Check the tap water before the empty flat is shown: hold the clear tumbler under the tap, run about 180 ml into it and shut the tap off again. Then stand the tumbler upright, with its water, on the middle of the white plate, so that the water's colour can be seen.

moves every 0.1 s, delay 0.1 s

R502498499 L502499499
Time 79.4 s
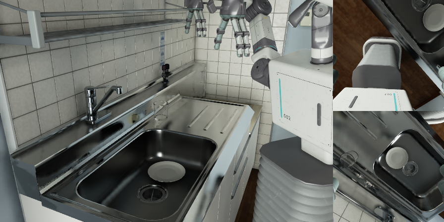C520 R528523566500600500535500406126t500425646i512574647m488574647e606502605 L547527470500600500465500593126t500575645i512426647m488426647e606495400

R501502501500501501500t500506500i500494500m500494500
R500507503500502502500t500512500i500489500m500489500
R498516508500505504500i500489500m500489500
R496526512501507507500t500505500i500501500m500501500
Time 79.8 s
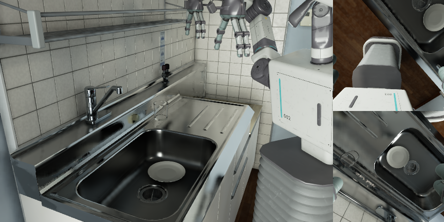C520 R527527568497600500532501405112t500435646i512564647m488564647e607504607 L547527470500600500464500593126t500575645i512426647m488426647e606495400

R494537517501510509500t500506502i500496501m500496501
R492546522501513511500t500497500i500498500m500498500
R490552525500514513500t500501499i500497499m500497499e513539527
R489555525501515514500t500501499i500498499m500498499e515540524
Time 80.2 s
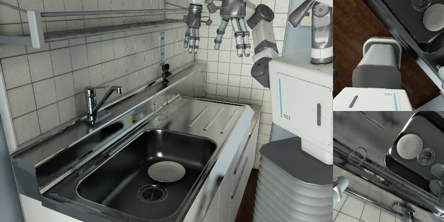C520 R523544576484599502517505402108t500437647i512562648m488562648e613511613 L547527470500600500464500593126t500575645i512426647m488426647e606495400

R488557525501516514500t500505500i500497500m500497500e520529514
R490556526501516514500t500516502i500488502m500488502e521526510
R490556526501515514500t500501500i500498500m500498500e518527510
R489558526502515515500t500507501i500493501m500493501e516520505
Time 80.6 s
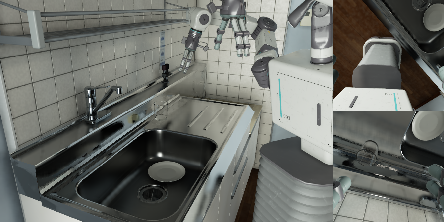C520 R517568587465593508493506400094t500445647i512556648m488556648e621525620 L547527470500600500464500593126t500575645i512426647m488426647e606495400

R488557526502516514500t500492499i500505499m500505499e512508500 L501499500
R488555525501515513500t500495499e505502499
R486553524501514512500e495501502
R484548524501512511500e485502505
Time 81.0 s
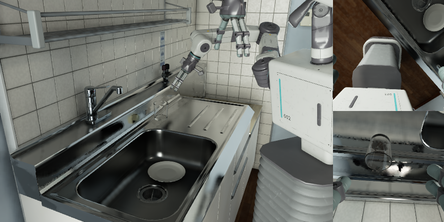C520 R510593597451585518471503404101t500440646i512558647m488558647e626531621 L547527470500600500464500593126t500575645i512426647m488426647e606495400

R480542522501509508500t500499499
R477536520501507506500
R477527517
R479518513
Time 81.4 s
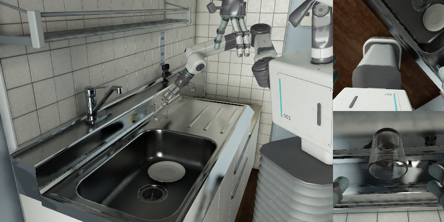C520 R499611607444579525459500409103t500439645i512559647m488559647e615534625 L547527470500600500464500593126t500575645i512426647m488426647e606495400

R484511509500501501500
R490506505
R495502503
hold
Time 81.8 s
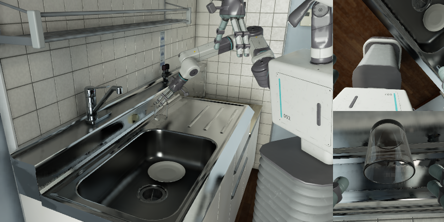C520 R494615610444579525459499409104t500439645i512559647m488559647e610536626 L547527470500600500464500593126t500575645i512426647m488426647e606495400

hold
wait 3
R502496499
hold
hold
